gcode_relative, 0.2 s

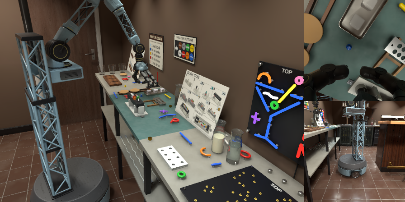R 627 -131 1021, 1 -7 -100, 29 -95 8, 19, tips 0 -22 157, 30 125 157, 0 20 160, -30 125 157. Base. Camera -291 -1566 1554, 54 76 -37, 81 -58 0

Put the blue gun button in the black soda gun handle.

G91 G1 X6.8 Y8.7 Z-34.6 A-0.3 B-0.2 C4.7 S19.4
